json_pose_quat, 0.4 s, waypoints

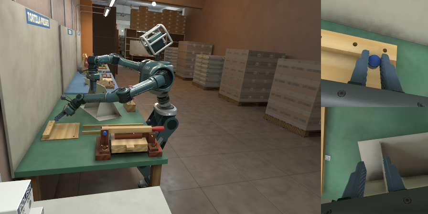R 515 36 1034, 0 0 -100, 49 -87 0, 30. L 744 188 867, 76 0 -65, 2 -100 1, 19. Base. Camera 491 1603 1387, -30 -91 -29, -96 28 8
{"right": {"position": [0.515, 0.036, 1.034], "rotation": [0.000, -0.968, -0.252, 0.001], "gripper": 0.030}, "left": {"position": [0.744, 0.188, 0.867], "rotation": [0.002, 0.908, 0.010, 0.418], "gripper": 0.019}, "base": [0.000, 0.000, 0.000]}

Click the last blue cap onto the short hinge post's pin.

{"right": {"position": [0.516, 0.036, 1.034]}, "left": {"position": [0.681, 0.175, 0.890], "rotation": [0.127, 0.925, 0.149, 0.326], "gripper": 0.015}}
